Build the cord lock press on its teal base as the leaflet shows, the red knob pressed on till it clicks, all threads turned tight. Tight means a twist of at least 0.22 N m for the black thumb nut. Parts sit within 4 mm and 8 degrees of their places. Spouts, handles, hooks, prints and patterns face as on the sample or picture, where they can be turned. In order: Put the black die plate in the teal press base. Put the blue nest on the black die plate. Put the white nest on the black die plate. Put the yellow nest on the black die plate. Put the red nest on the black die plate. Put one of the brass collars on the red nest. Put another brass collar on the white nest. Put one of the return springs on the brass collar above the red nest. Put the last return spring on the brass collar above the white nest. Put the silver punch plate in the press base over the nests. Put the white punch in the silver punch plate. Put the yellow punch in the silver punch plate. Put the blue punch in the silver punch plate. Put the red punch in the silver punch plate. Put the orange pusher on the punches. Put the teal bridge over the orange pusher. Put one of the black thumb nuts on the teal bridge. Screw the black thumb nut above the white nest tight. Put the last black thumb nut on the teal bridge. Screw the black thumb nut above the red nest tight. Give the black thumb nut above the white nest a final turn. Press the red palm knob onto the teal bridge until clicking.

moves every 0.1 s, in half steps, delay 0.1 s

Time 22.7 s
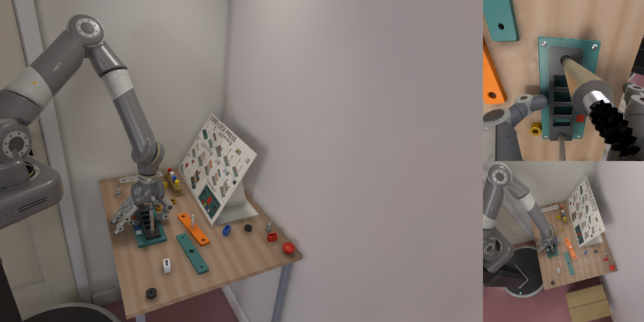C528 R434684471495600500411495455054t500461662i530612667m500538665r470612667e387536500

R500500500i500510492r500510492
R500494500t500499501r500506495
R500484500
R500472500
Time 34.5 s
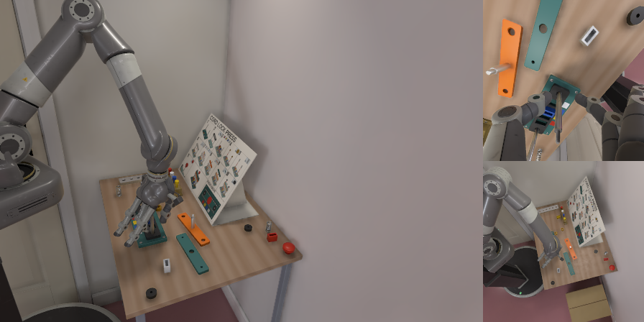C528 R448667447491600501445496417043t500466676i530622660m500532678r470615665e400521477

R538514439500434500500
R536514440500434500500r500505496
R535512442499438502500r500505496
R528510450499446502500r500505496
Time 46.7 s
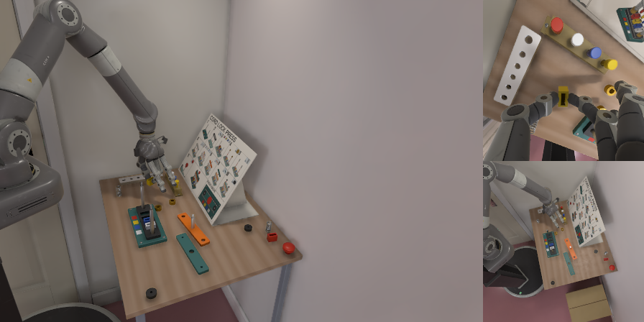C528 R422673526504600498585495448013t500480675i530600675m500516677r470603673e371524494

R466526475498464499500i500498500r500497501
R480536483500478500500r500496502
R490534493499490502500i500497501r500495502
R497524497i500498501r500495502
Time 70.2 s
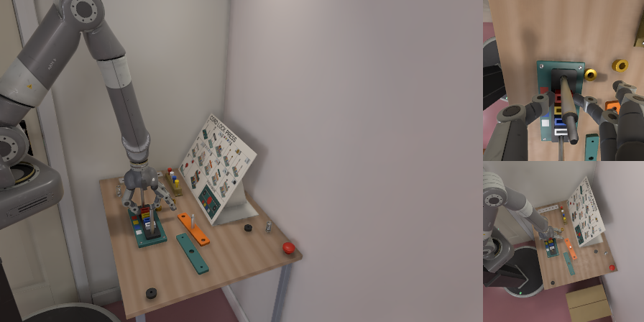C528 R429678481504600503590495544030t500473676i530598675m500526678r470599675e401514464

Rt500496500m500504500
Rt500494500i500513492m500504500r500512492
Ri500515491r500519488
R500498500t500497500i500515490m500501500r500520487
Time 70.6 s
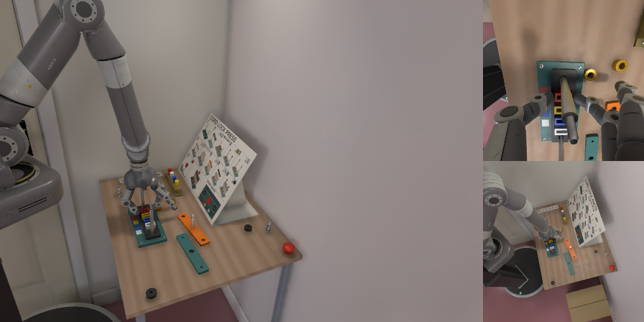C528 R429678481504600503590495544039t500468676i530604672m500531678r470604672e401514464

R500490500i500513490r500514489
R500480500500498500500t500501500i500513490r500509492
R501464503498494499500t500504499i500508494m500495499r500504496
R505452506498488499500t500502500i500505496m500498500r500506495
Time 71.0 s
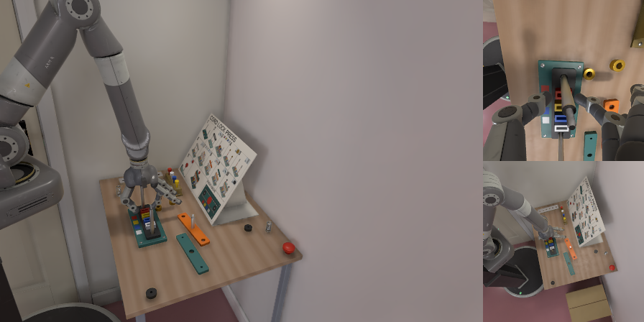C528 R429675481504600503589495545041t500467676i530622660m500531678r470619662e400513463

R508462513500474500500t500504499i500499500m500494499r500504496
R512478516498460499500t500499500i500501499m500501500r500505496
R516492522497450501500t500500501m500501500r500504496
R519498527497442501500t500499501i500505496m500502501
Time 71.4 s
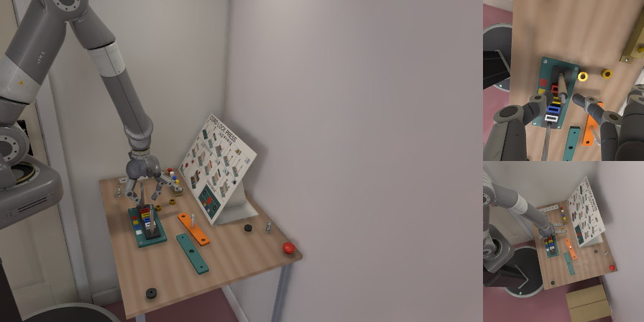C528 R431667484503600503576496565035t500469675i530621660m500528677r470621660e394508460

R519502525498438499500
R519506525498438499500i500502498r500503497
R519508527500438500500
R518510529499438502500
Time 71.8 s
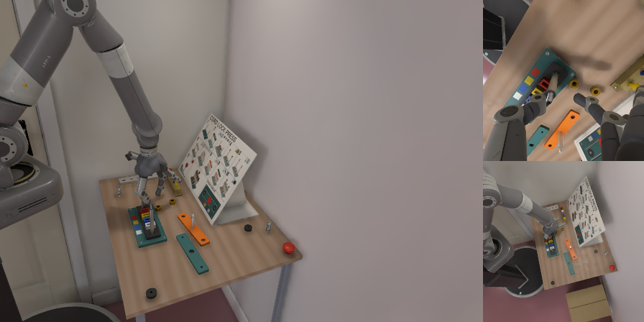C528 R435668490502600502538497592037t500468676i530625657m500529678r470621660e399511460

R519510527499436502500r500503497
R518510529500436500500
R520510529501438498500
R520512529500438500500r500503497
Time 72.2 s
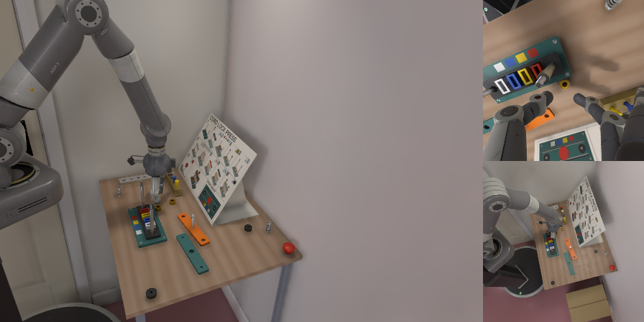C528 R439670496500600502490498599037t500468676i530625657m500529678r470620661e406514459

R522512530502438501500
R524512531502438501500r500503497
R524512531500440500500r500503497
R522512530502442501500r500503497
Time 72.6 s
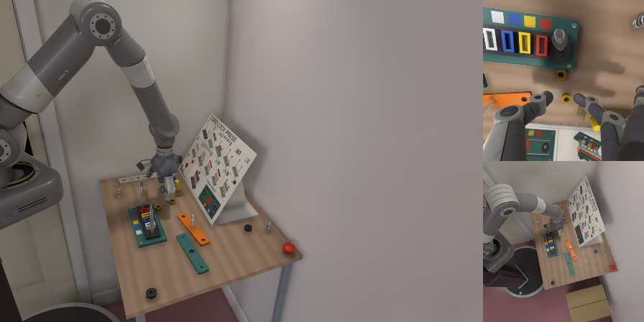C528 R444673503498600502445497583037t500468676i530625657m500529678r470618663e413520459

R519510525502450501500r500503497
R516506517502462501500r500504496
R510504514502474501500
R506504508500484500500r500506495
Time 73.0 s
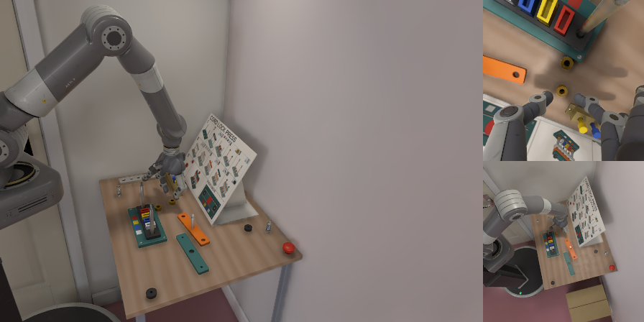C528 R448675508497600502420496560037t500468676i530625657m500529678r470615665e420525458

hold
R499500502
Rr500505496
Rr500505496
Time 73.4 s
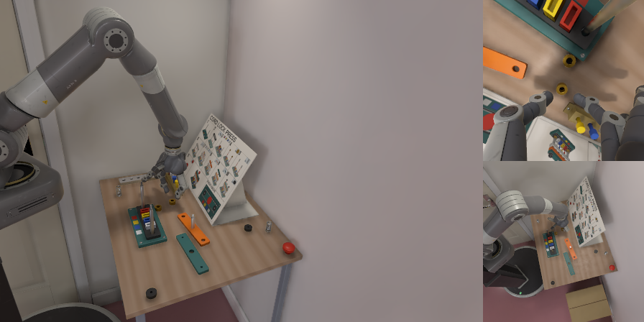C528 R449675509497600502417496556037t500468676i530625657m500529678r470618663e421526458

Rr500505496
R500508500r500504496
R501520498r500503497
R501528498
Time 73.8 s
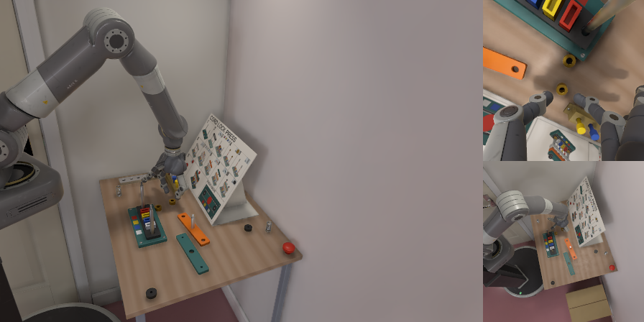C528 R449677509497600502417496556037t500468676i530625657m500529678r470623659e421526458

R500530500
R498526499
R500520500t500505500m500495500
R500512500t500506500
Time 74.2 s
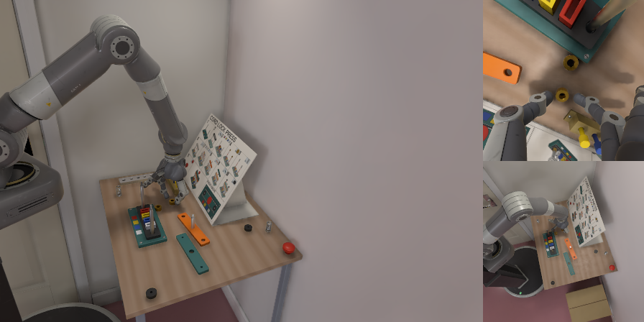C528 R449683508497600502417496556037t500469676i530625657m500529678r470624657e424530461

R500506500t500506500m500494500
Rt500506500m500494500
Rt500506500m500495500
Rt500504498i500499501m500495498r500499501
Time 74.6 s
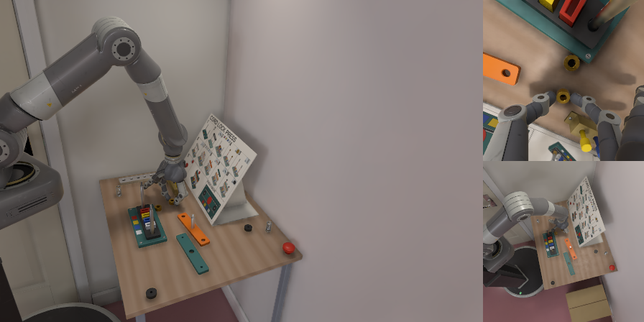C528 R449684508497600502417496556024t500475676i530625657m500522678r470624657e424531462

Rt500509497i500494505m500487495r500494505
Rt500513494i500493506m500479491r500493506
Rt500514494i500493506m500479491r500492506
Rt500514495i500492506m500479492r500492506
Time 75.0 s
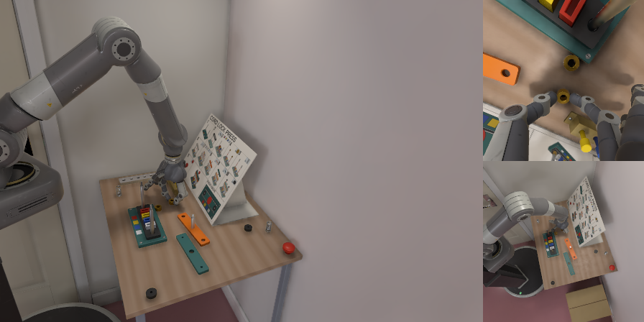C528 R449684508497600502417496556021t500477675i530620661m500521678r470619662e424531462

R500490500i500492506r500492506
R500474500500498500500i500492506r500492505
R495452496500494500500i500492505r500492505
R487434490500488500500i500492505r500492505
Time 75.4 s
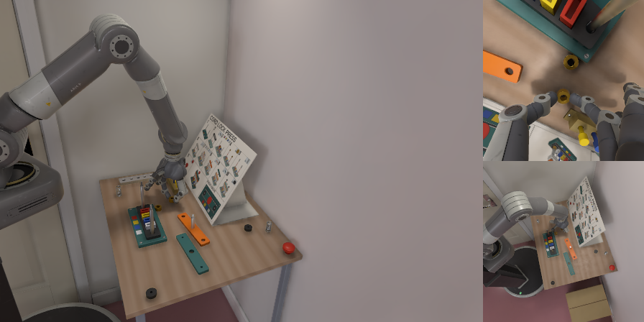C528 R449680508497600502417496555021t500477675i530611668m500521678r470609669e423530460

R474416477500474500500i500494504r500492505
R460404467500460500500i500493504r500492505
R448402459500450500500i500496502r500493503
R441406454500444500500
